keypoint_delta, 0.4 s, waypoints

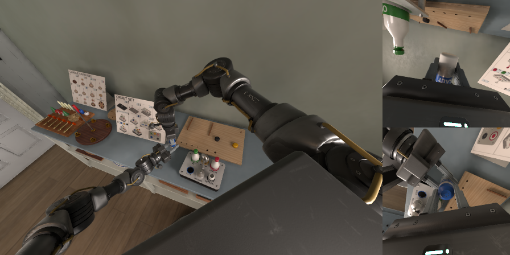R -112 616 426, 1 100 1, -27 0 96, 36. L -103 672 435, 67 14 73, -73 -1 68, 34. Base. Camera 816, 0 76 65, 100 0 0

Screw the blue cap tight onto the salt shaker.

R501500500472500537526501462 L501499499524502478474501524 B500500500
